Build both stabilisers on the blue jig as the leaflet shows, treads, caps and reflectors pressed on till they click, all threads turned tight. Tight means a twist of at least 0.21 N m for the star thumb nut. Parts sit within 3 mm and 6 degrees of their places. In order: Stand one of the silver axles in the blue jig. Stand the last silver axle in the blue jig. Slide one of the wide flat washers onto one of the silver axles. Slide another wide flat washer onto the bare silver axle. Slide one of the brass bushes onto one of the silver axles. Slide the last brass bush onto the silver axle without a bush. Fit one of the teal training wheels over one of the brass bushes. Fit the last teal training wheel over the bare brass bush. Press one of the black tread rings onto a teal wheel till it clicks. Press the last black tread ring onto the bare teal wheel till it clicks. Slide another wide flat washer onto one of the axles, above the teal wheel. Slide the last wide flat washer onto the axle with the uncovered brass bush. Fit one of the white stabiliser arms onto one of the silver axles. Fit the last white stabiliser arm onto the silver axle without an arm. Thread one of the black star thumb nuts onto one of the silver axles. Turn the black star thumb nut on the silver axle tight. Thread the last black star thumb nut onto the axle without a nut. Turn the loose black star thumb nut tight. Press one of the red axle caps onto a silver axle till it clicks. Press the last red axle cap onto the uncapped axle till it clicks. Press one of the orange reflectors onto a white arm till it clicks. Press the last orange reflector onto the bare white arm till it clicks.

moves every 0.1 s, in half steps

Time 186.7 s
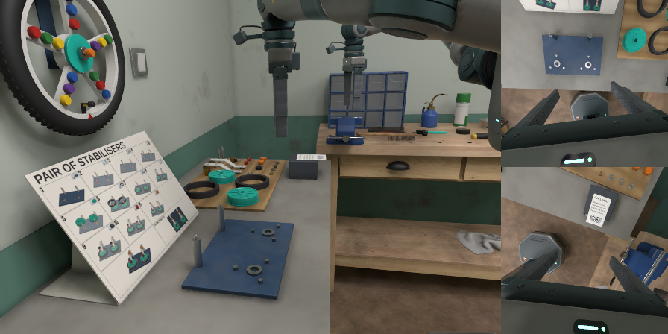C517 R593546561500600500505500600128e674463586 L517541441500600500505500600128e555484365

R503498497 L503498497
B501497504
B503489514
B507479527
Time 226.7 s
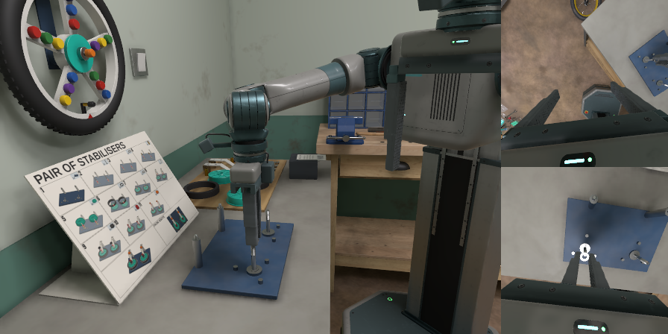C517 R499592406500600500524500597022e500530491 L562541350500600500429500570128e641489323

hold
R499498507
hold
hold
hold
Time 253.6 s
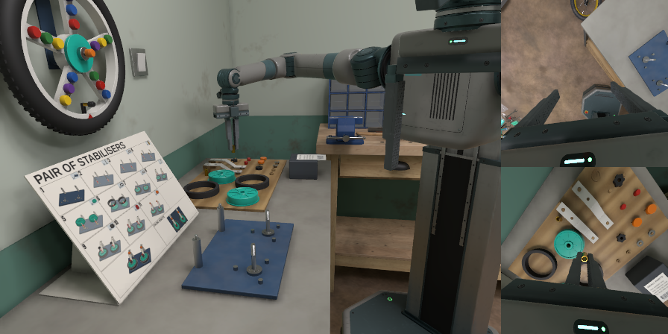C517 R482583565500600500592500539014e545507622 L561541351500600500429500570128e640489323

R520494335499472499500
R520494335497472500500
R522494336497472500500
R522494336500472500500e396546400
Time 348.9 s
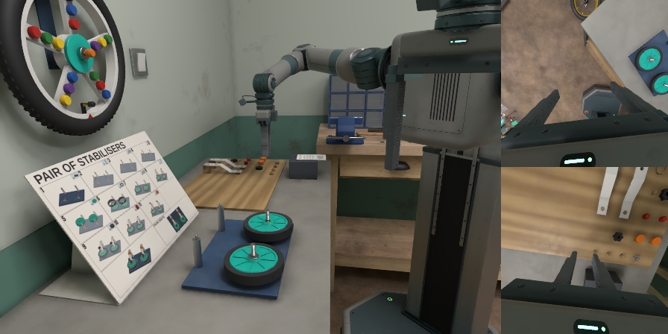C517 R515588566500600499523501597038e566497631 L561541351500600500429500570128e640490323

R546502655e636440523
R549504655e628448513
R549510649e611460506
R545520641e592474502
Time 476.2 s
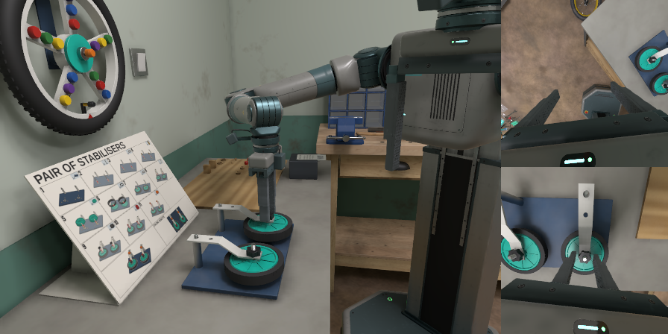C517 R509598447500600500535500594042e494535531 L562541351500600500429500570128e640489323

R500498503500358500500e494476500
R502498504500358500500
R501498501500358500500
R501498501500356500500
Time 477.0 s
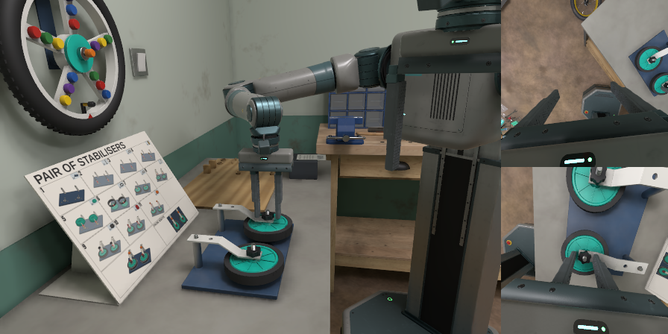C517 R508598448500600500401500512042e493529531 L562541351500600500429500570128e640489323

R501498501500358500500
R500498503500358500500e497480494
R500498503500358500500
R500498503500356500500
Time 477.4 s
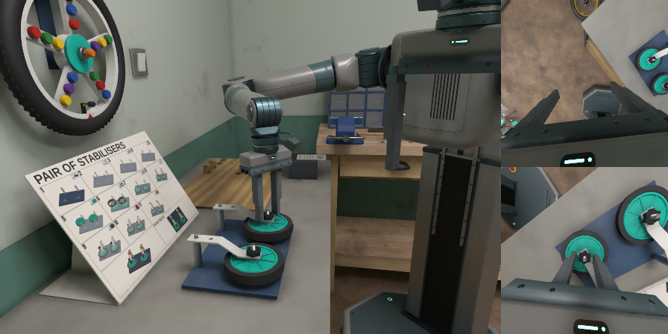C517 R508598448500600501425501434042e493525531 L562541351500600500429500570128e640489323

R501498501499356499500
R501498501499368499500
R501498501499394501500
R501498501499426501500e499488499
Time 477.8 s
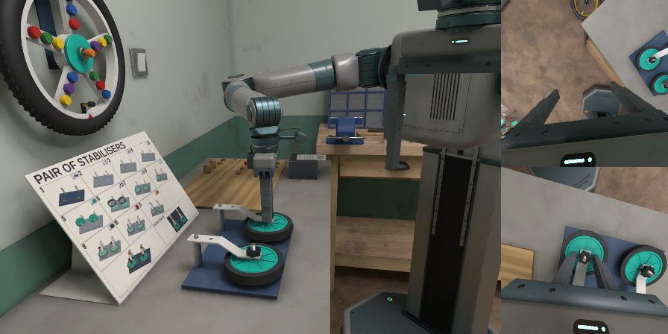C517 R508598448500600500493500400042e492524531 L562541351500600500429500570128e640489323

R501498501500458500500
R501498501500482500460
R501498501500494500460
R500498503500500500460
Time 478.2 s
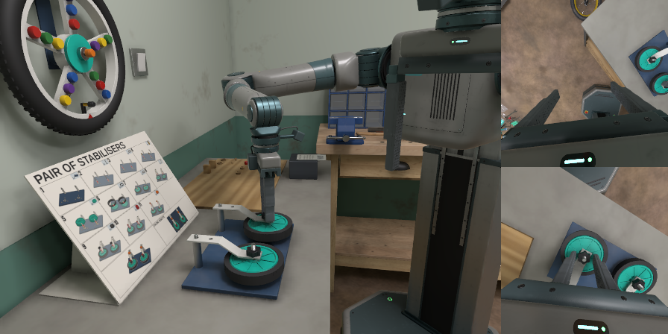C517 R509598448500600500512500401042e492522530 L562541351500600500429500570128e640489323

hold
R500498503500500500463
hold
R501500501500518500500
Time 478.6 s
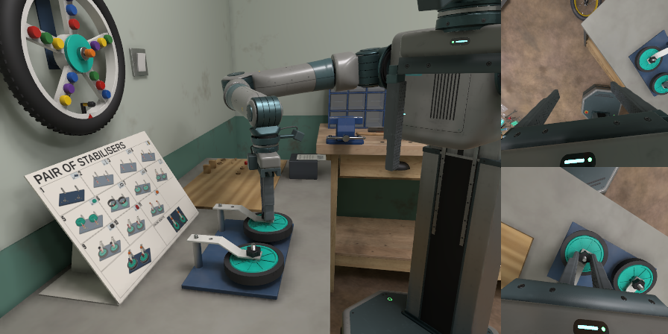C517 R508598448500600500512500401028e492522531 L562541351500600500429500570128e641489323

R501500501500562500500
R501500501500604500500
R500500503500630500500
R500500503500640500500
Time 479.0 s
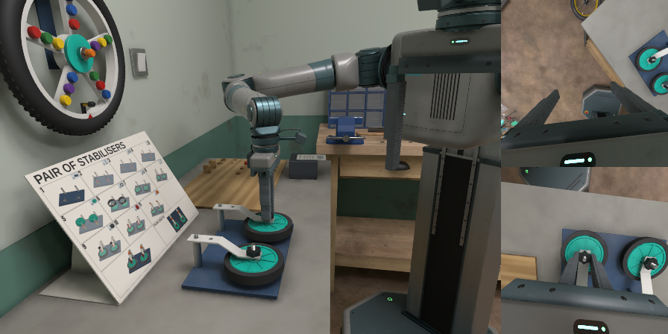C517 R508598448500600500473500404028e492524531 L562541351500600500429500570128e641489323

R500500503500642500500e501514501
R503500503500642500500
R503500503500642500500
R503500503500644500500
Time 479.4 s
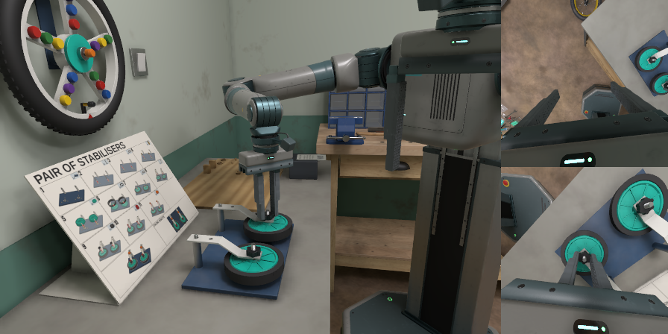C517 R508598448500600499410500456028e493527531 L562541351500600500429500570128e641489323

R503500503501644499500e503514494
R503500503501644499500
R503500503501642499500
R503500503500642500500
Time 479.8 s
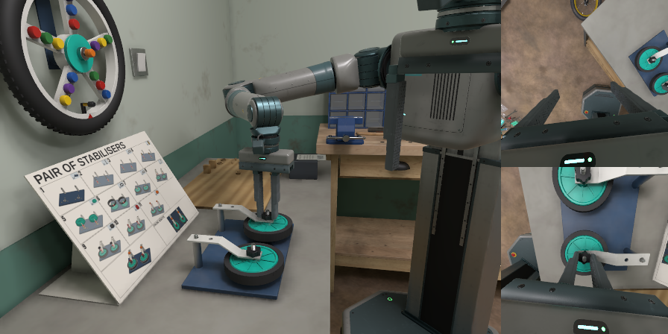C517 R508598448499600500412499548028e493529531 L562541351500600500429500570128e640489323

R503500503499642499500
R503500503499642499500
R503500503499644499500e504520498
R503500503499644499500
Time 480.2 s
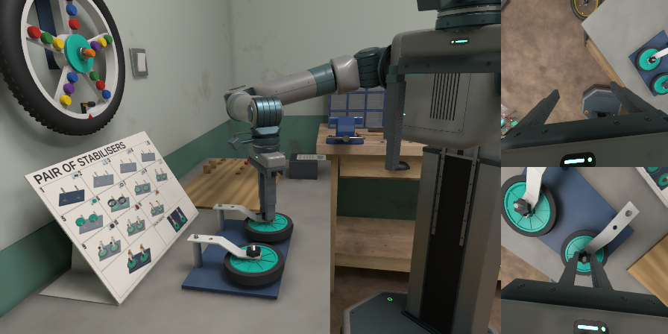C517 R508598448499600500467500595028e494533531 L562541351500600500429500570128e641489323

R501500501499644499500
R501500501499642499500
R503500500499630499500e506520497
R503500500500604500500
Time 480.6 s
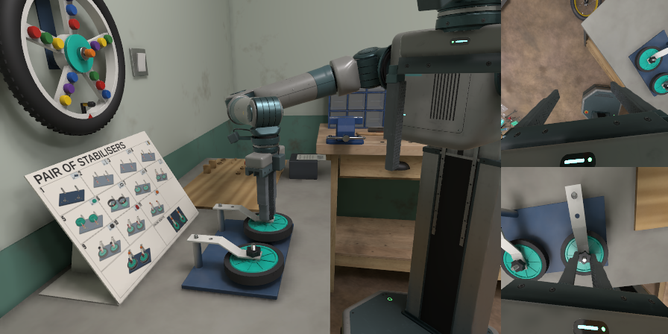C517 R508598448500600500557500582028e495537531 L562541351500600500429500570128e640489323

R503498500500572500500
R501498501500538500500
R501498501499516499500
hold
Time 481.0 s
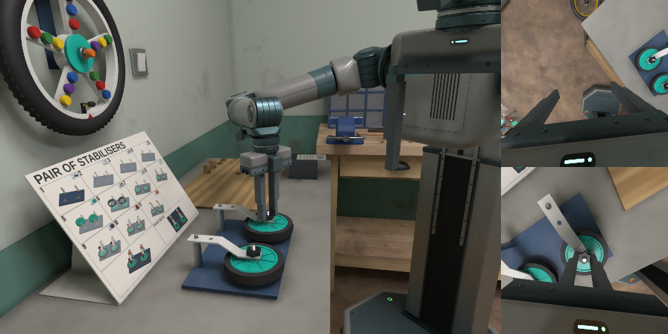C517 R508598448500600500580500560028e495538531 L562541351500600500429500570128e640489323

hold
hold
R501498501500500500514
hold
